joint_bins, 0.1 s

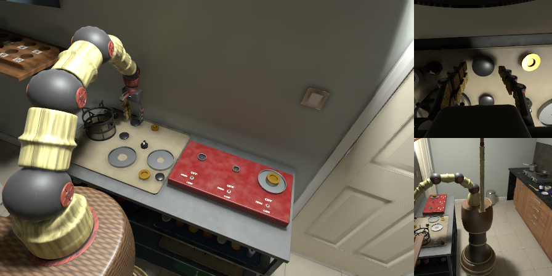R joints -14 48 25 59 0 47 17, 741 183 56, 1 0 -100, -4 -100 0, 72. Torso joints 304. Base. Camera -166 -377 912, 72 11 -68, 28 -95 14

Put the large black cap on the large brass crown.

128 130 128 127 128 127 128 138 128 128 128 128
